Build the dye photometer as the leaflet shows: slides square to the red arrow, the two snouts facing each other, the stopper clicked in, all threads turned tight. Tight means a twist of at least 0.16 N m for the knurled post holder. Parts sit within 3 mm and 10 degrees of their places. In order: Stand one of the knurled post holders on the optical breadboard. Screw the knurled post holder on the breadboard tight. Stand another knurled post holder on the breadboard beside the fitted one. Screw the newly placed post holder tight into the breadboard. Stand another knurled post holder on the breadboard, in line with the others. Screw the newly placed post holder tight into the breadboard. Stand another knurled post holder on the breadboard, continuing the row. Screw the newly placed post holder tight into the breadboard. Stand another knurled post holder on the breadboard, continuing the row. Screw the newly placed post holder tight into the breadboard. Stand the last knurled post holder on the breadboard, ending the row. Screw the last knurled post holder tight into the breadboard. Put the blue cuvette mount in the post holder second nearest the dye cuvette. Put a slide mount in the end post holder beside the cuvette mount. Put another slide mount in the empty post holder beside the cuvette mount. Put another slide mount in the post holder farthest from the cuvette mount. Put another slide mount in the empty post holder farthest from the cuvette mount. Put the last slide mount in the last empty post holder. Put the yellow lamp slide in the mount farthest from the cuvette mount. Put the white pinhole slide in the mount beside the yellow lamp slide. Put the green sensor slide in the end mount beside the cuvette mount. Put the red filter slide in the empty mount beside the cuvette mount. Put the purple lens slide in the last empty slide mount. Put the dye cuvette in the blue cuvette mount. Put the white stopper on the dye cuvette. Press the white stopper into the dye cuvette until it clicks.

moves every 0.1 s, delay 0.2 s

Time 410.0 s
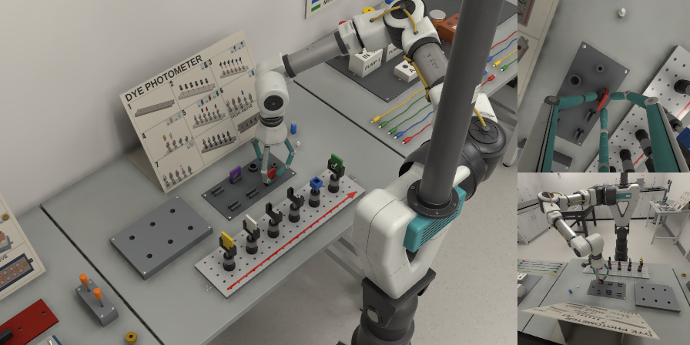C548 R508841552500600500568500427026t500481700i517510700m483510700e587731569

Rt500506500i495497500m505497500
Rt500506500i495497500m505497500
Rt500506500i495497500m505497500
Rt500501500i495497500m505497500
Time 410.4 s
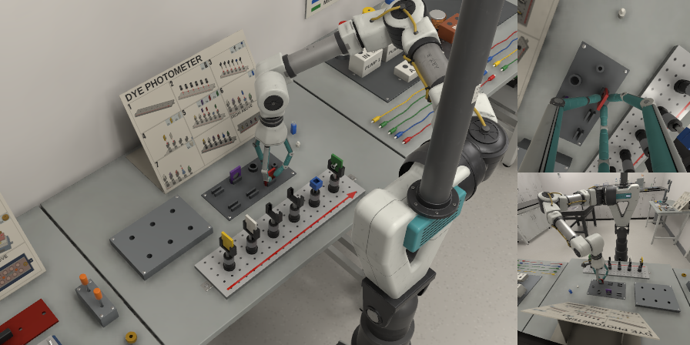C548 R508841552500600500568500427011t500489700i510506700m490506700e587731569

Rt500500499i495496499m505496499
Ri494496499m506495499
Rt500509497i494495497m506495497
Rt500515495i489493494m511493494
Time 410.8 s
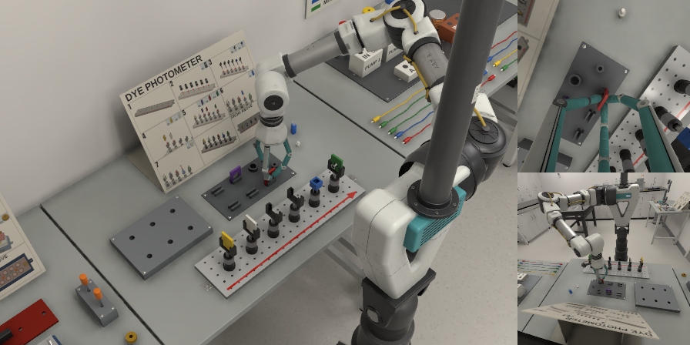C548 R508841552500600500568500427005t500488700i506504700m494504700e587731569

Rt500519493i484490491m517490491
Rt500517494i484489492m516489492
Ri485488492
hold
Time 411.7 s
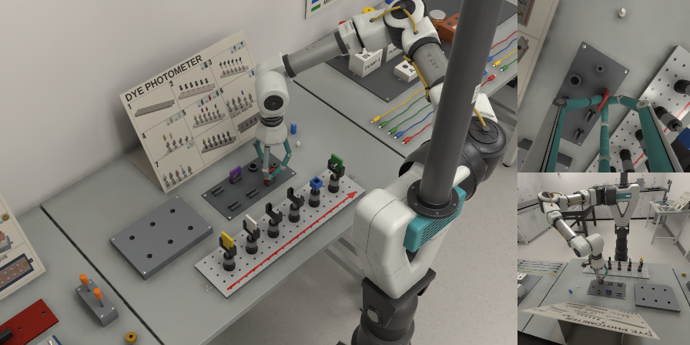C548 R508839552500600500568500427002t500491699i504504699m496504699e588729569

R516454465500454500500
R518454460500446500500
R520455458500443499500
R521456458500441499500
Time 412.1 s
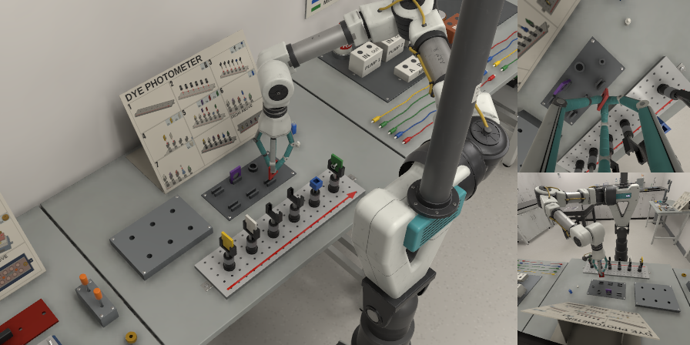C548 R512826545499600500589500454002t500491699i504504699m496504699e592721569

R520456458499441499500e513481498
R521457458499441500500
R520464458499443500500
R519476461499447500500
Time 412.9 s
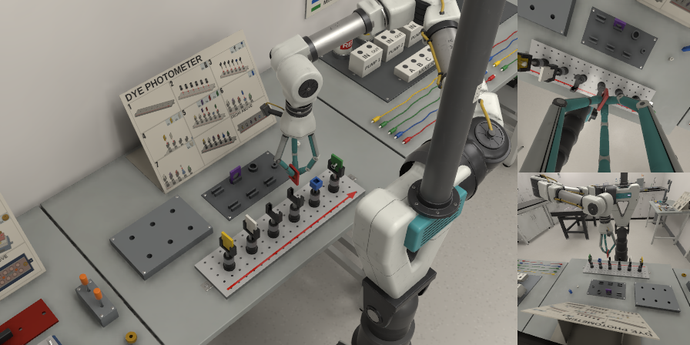C548 R524806521500600500577500564002t500491699i504504699m496504699e596714568

hold
hold
hold
Ri486487493m515487492
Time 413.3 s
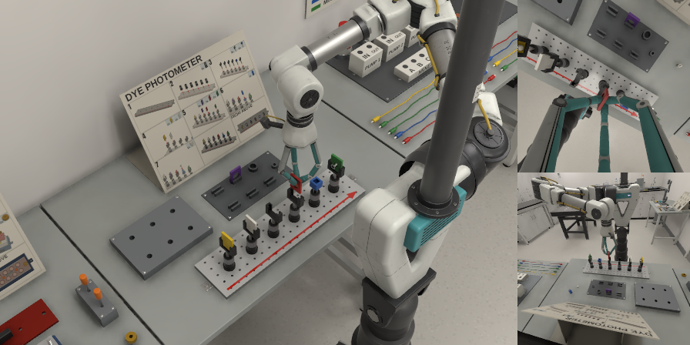C548 R524811520501600500574500568002t500491699i504504699m496504699e595715568

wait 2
R500501498500499501500
R500504497
R500506497
R500507497
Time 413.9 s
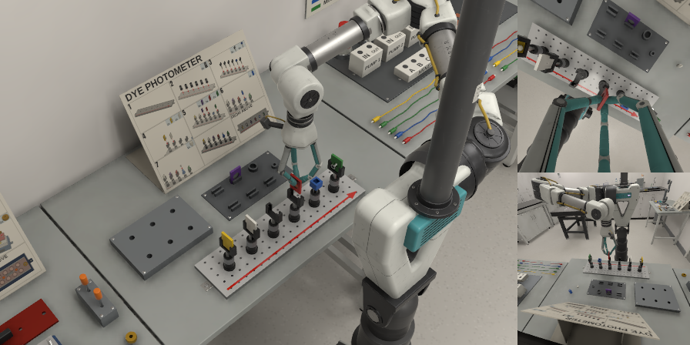C548 R524811520500600499573500568002t500491699i504504699m496504699e595716568

R499507498
R500506498
R500504498
hold
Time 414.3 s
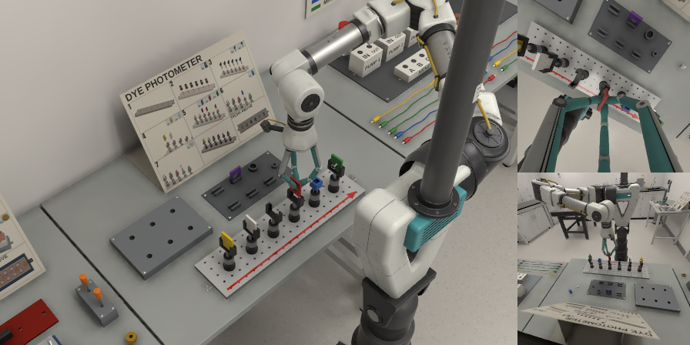C548 R524814520500600499573501568002t500491699i504504699m496504699e594717569

hold
R500500499
hold
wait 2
R500505498
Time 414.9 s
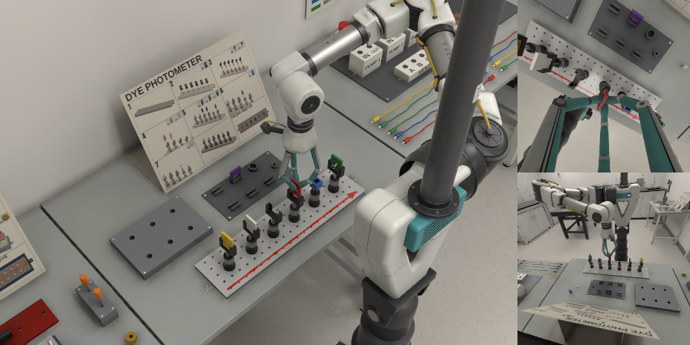C548 R524815520500600499573501568002t500491699i504504699m496504699e594718569

R500511498
R500514498
R500512499
hold
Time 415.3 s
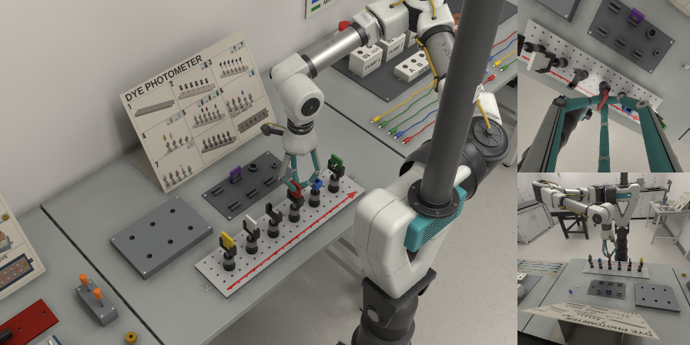C548 R524817520500600499573501568002t500491699i504504699m496504699e594719569

hold
hold
hold
Rt500512496i490490495m511490495
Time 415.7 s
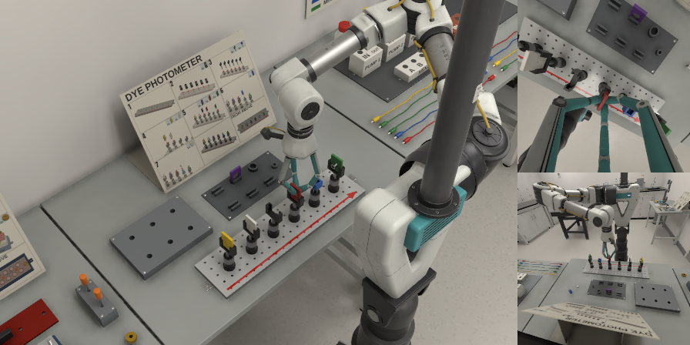C548 R524819520500600499573501568003t500490700i505504699m495504700e593720569

Rt500504499i497497499m504497499
Rt500499500i501500500m499500500
Rt500499500i501501500m499501500
Rt500499499i501501499m498501499
Rt500498500i502501500m498501500
Rt500495500i507503500m493503500
Rt500490500i512505500m489505500
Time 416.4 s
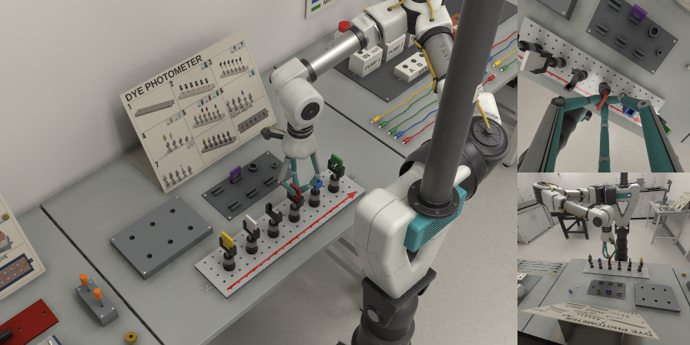C548 R524819520500600499573501568008t500487699i506506699m493506699e593720569

Rt500492500m490504500
Rt500496500
hold
hold
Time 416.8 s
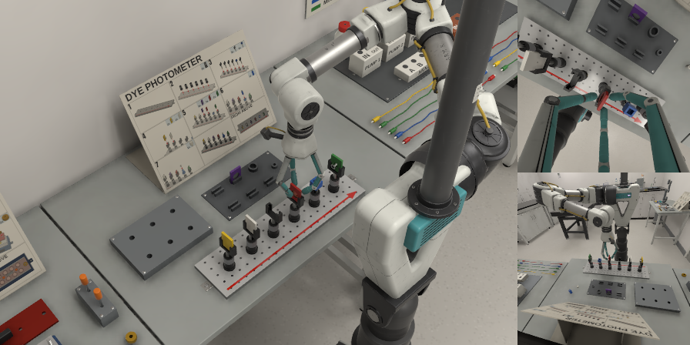C548 R524819520500600499573501568030t500478700i518511699m482511699e593720569

R499497498
R499486498
R498473500500501500500
R492464505500509500500e509483498
R484466513500518500500e505482497
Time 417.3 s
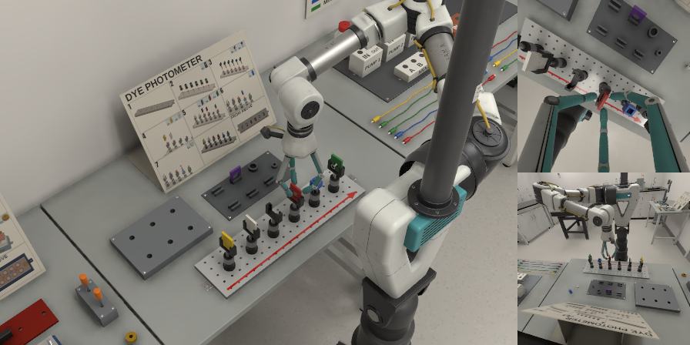C548 R524816520500600499573501568030t500478700i518511699m482511699e594719569

R472483522500531500500
R464503530500541499500
R458519535500548499500
R456526537500551499500
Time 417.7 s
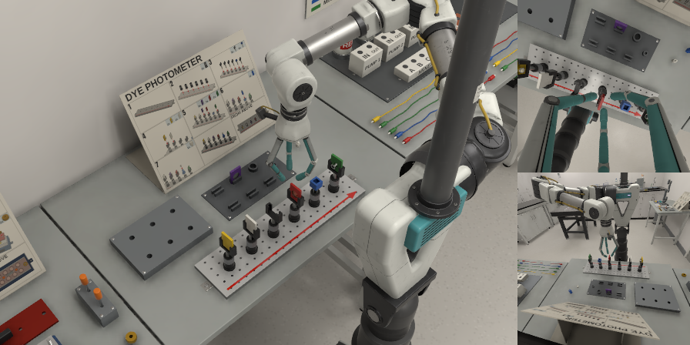C548 R517809526500600499589501546030t500478700i518511699m482511699e592715568

R455528538501552500500e471516497
R456528537501552500500e471515496
R455528538502551500500e470516495
R455528538501551500500e468519494
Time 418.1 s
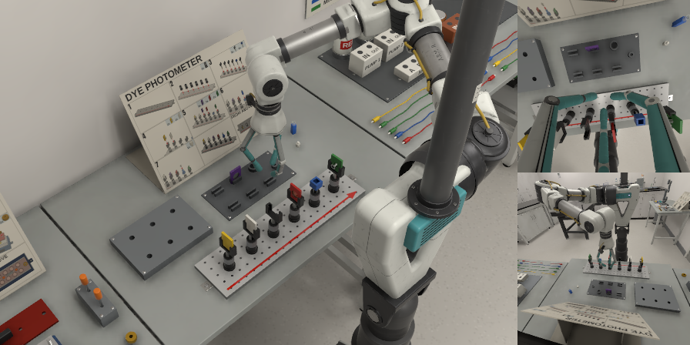C548 R503818538501600499600499491030t500478700i518511699m482511699e583720567

R455528538502551500500
R458526536501549500500
R469519525502536501500
R483511514501521501500
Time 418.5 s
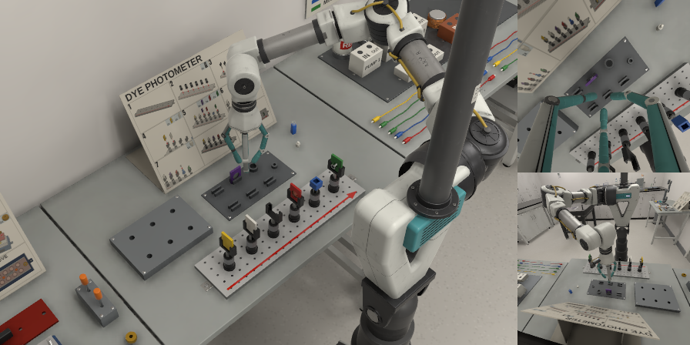C548 R489827550501600499580498440030t500478700i518511699m482511699e572726564

hold
hold
hold
hold
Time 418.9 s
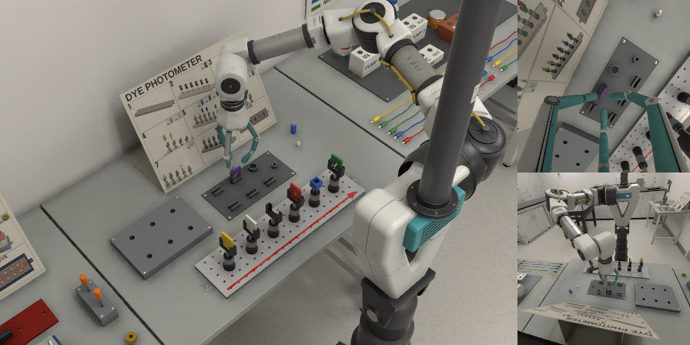C548 R485830554500600499568499426030t500478700i518511699m482511699e569728563

R500508499
R500517498
R500523498
R500523498
R500520499
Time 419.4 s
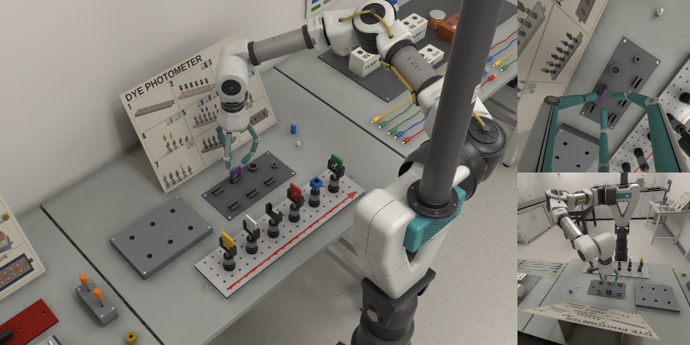C548 R485833554500600499568499426030t500478700i518511699m482511699e568731563

R500517499
R501512499
R500507499
hold
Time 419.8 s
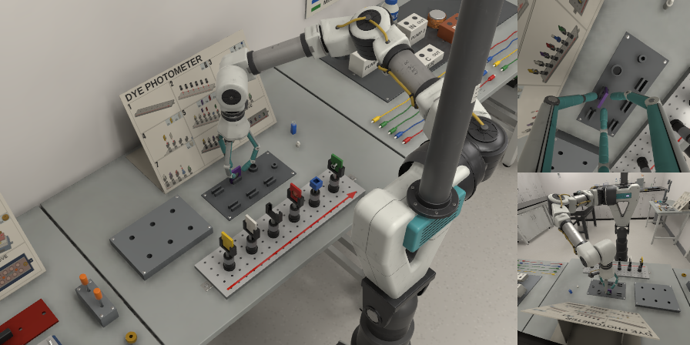C548 R485840554500600499568499426030t500478700i518511699m482511699e567734563

hold
hold
hold
Rt500505500i497498500m504498500
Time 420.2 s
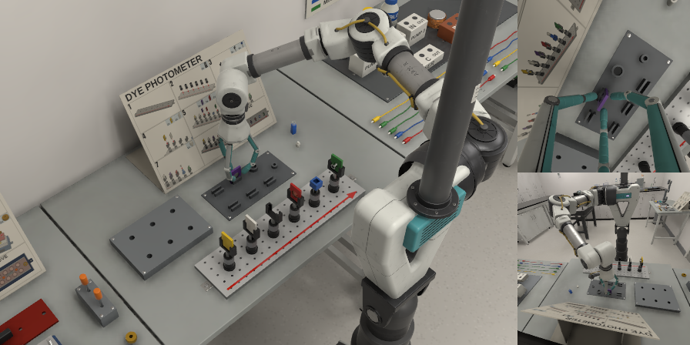C548 R484841554500600499568500426030t500478700i518511699m482511699e567735563

hold
Rt500505500i497498500m504498500
Rt500505500i497498500m504497500
Rt500505500i497498500m504497500
Rt500505500i497498500m504498500
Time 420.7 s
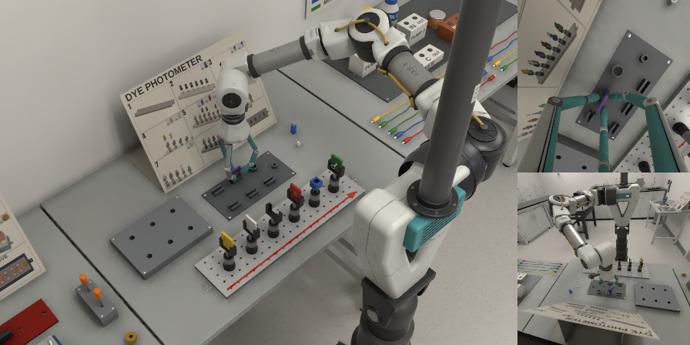C548 R484841554500600499568500426019t500485700i515509699m486508699e567735563

Rt500505500i497498500m504498500
Rt500505500i497498500m504498500
Rt500500499i496498501m500499500
Rt500500499i496497500
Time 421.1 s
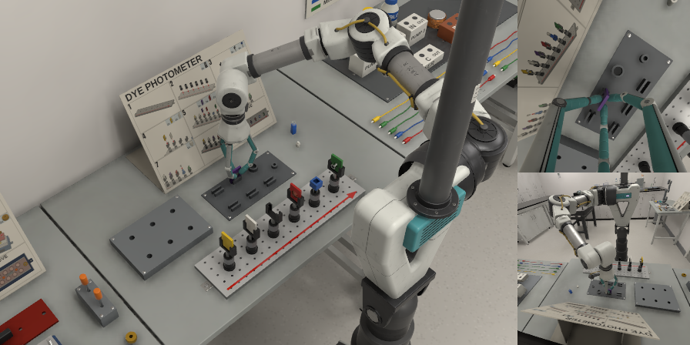C548 R484841554500600499568500426010t500490700i511507699m491506700e567735563

Ri495497500
Rt500501500i495496500
Rt500504499i495496498m506497498
Rt500510496i490493494m512493495
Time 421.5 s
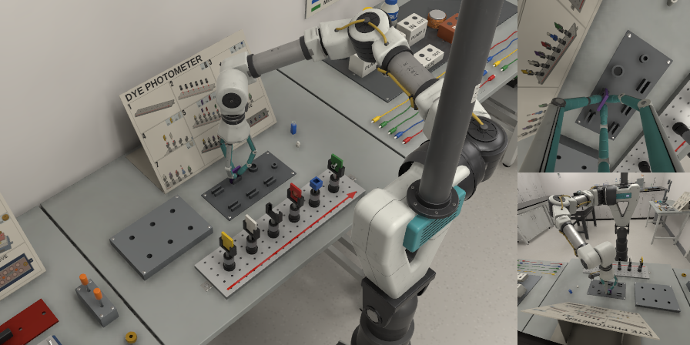C548 R484841554500600499568500426009t500488700i507505700m490506700e567735563

Rt500515494i485490492m517490493
Rt500515494m512491494
Rt500513496i485490493m514490494
hold
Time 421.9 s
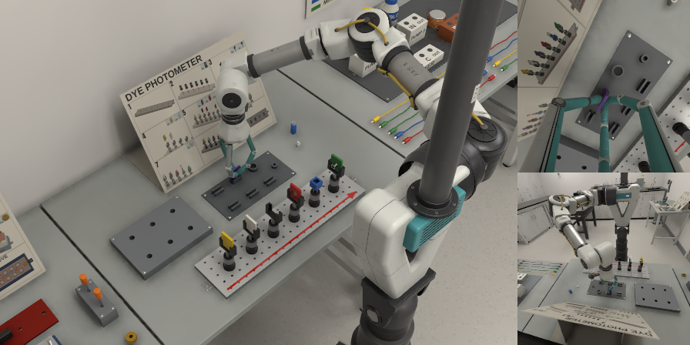C548 R484841554500600499568500426002t500491699i504504699m495505698e567735563

hold
hold
R500484498
R501469496501499500500
R506456487500489500500
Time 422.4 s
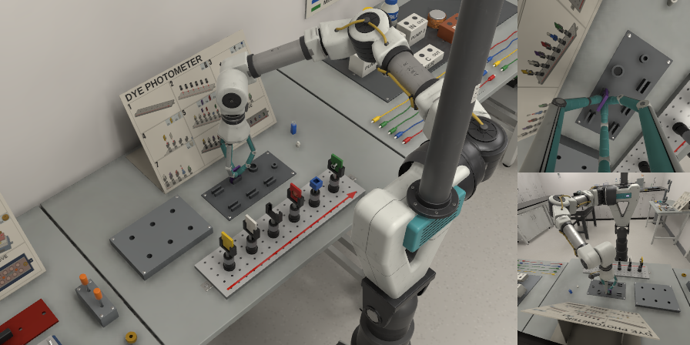C548 R484841554500600499568500426002t500490699i504504699m495504698e567734563

R514453474500477500500
R521457460500462500500e517471503
R527462450500453500500
R530466444500447499500
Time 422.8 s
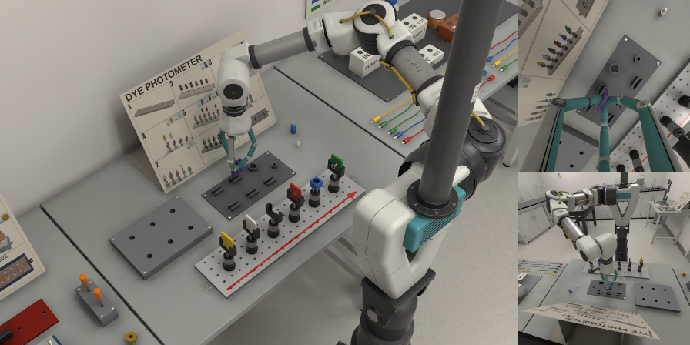C548 R487829550500600500577500436002t500490699i504504699m495504698e571726564

R531468441500445499500
R531469441499444499500
R532469441499444499500
R532469441499444499500e506484498
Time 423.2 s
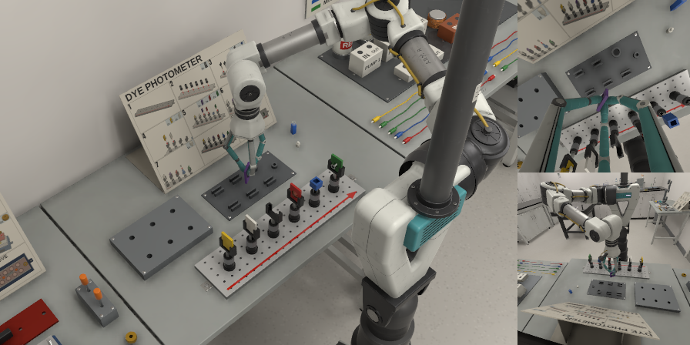C548 R496818533500600500599500488002t500490699i504504699m495504698e575719564

R531472443499445499500e503485497
R526486451499454499500
R520501462499464499500
R512507477500478499500
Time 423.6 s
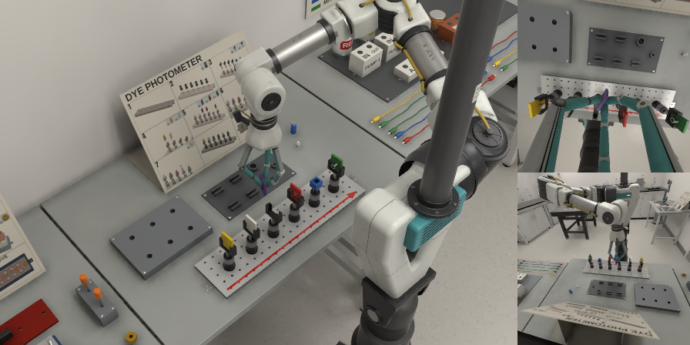C548 R506809515500600500588500547002t500490699i504504699m495504698e576714563

R506506488
hold
R501500497499499500500
hold
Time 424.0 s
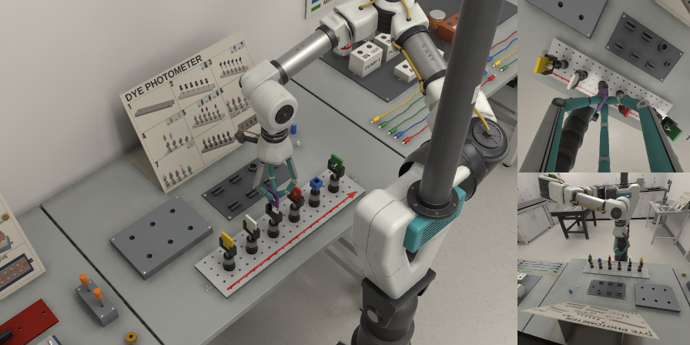C548 R510811508501600500574499567002t500490699i504504699m495504698e575715563

hold
R500502499498500501500
R500505498497500502500
R500507499497500502500
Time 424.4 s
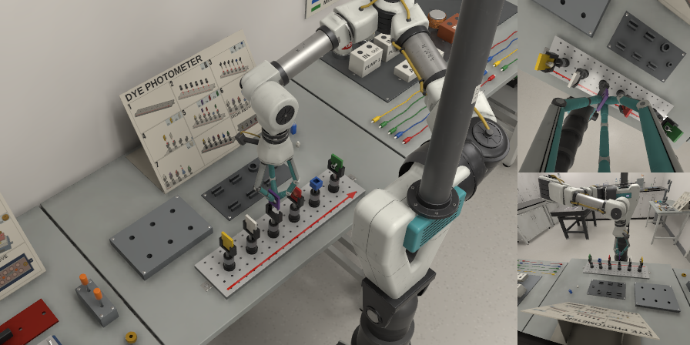C548 R510811507501600499574500568002t500490699i504504699m495504698e575715563

R500507499
R500507499
R500507498
hold
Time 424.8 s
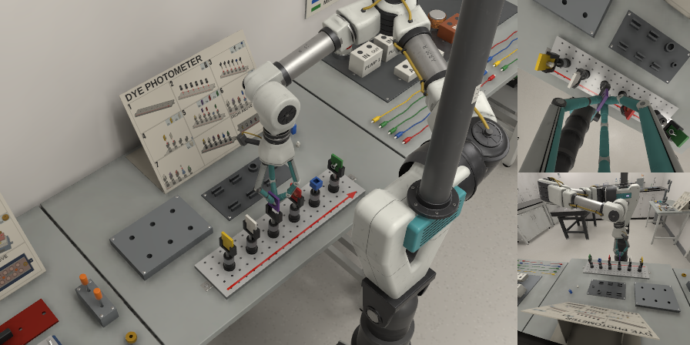C548 R510813507499600496574503568002t500490699i504504699m495504698e577718565

hold
hold
hold
R500506499
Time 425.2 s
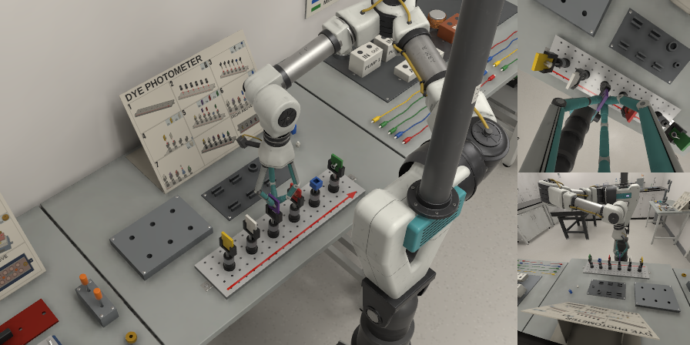C548 R510815507499600496574503568002t500490699i504504699m495504698e577719565

R500511499
R500514499
R499512499
hold
hold
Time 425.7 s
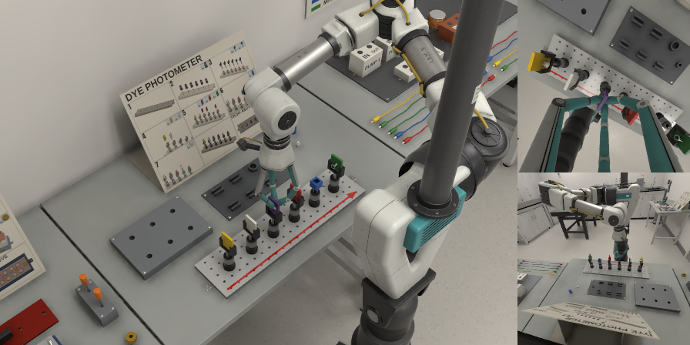C548 R510818507499600496574503568002t500490699i504504699m495504698e576721565

hold
hold
Rt500510496i489492495m510493495
Rt500503499i496497499m504498499
Rt500499500i501500500m499500500
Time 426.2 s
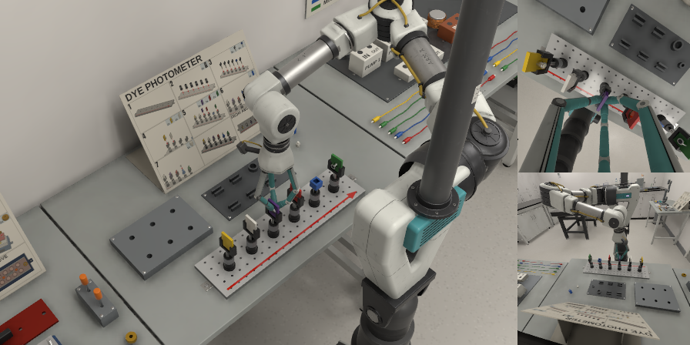C548 R510819507499600496574503568002t500490699i504504699m495504698e576721565

Rt500499500i501501500m499500500
Rt500499500i501501500m498501500
Rt500498500i502501500m498501500
Rt500495500i507503500m494503500
